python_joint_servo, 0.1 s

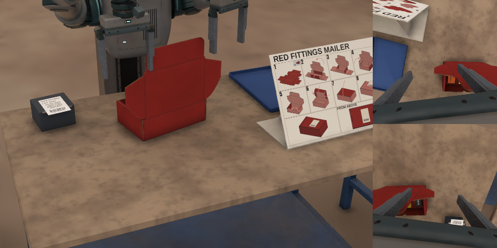R joints 117 20 -101 47 -70 106 -155, 745 -232 279, 1 1 -100, 5 -100 -1, 126. L joints 123 21 -102 72 118 -100 74, 662 126 278, 1 0 -100, 40 -92 0, 126. Torso joints 584. Base. Camera 2156 -630 917, -81 33 -49, 38 93 1
right.servo_j([2.049, 0.347, -1.759, 0.823, -1.222, 1.848, -2.711])
right.gripper.move(0.126)
left.servo_j([2.139, 0.363, -1.772, 1.253, 2.058, -1.737, 1.289])
left.gripper.move(0.126)
torso.move(0.584)
base.move(0.000, 0.000, 0.000)

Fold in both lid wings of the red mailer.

right.servo_j([2.049, 0.354, -1.755, 0.869, -1.215, 1.836, -2.672])
left.servo_j([2.134, 0.351, -1.771, 1.259, 2.059, -1.727, 1.304])
